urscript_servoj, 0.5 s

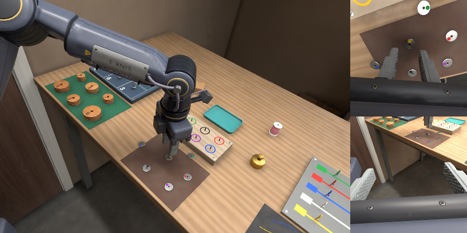R joints -1 37 -4 92 56 81 52, 463 -26 147, -20 94 -26, 98 22 2, 110. L joints 56 32 49 82 135 -75 30, 468 448 55, 1 1 -100, 52 -86 0, 33. Torso joints 387. Camera 471 54 536, 0 73 -69, 99 11 12
servoj([-0.0223, 0.6427, -0.0652, 1.6027, 0.9700, 1.4144, 0.9136]) # right
rq_move(0) # right
servoj([0.9710, 0.5572, 0.8465, 1.4247, 2.3553, -1.3092, 0.5222]) # left
rq_move(179) # left
set_torso([0.387])

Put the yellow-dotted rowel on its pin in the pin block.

servoj([-0.0222, 0.6431, -0.0651, 1.6021, 0.9697, 1.4153, 0.9138]) # right
servoj([0.9544, 0.6112, 0.8212, 1.4182, 2.3294, -1.2836, 0.5325]) # left
